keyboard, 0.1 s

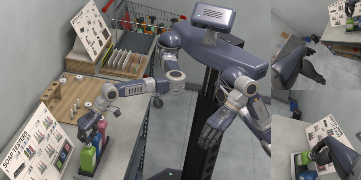R -139 1077 1142, -2 100 -2, -79 -2 -61, 8, tips 15 33 124, 24 54 126, 6 59 126, -10 43 57, -21 41 52. L 352 905 1008, 0 100 0, 80 0 60, 96, tips 15 12 123, 21 -106 124, 4 -106 125, -13 -107 122, -28 -104 102. Base. Camera 1286, 4 57 82, 100 -6 0

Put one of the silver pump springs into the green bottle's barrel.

R> f3 x8
